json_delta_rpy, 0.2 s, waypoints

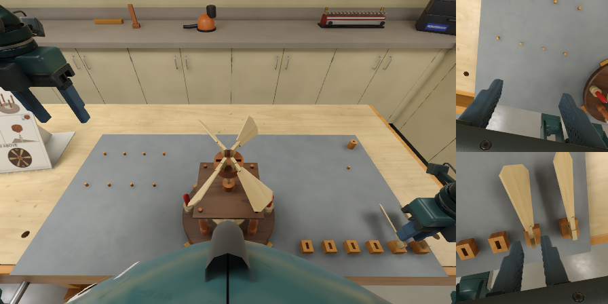R 269 -411 77, -3 1 -100, -1 -100 0, 22. L 425 328 290, 0 0 -100, -1 -100 0, 70. Base. Head 0 47. Camera 109 0 522, 68 0 -73, 0 -100 0

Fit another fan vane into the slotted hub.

{"right": {"position": {"x": 0.0, "y": 0.0, "z": -8.0}, "rotation": {"roll": 0.0, "pitch": 0.0, "yaw": -0.1}}, "left": {"position": {"x": -0.1, "y": -0.2, "z": 0.1}}}
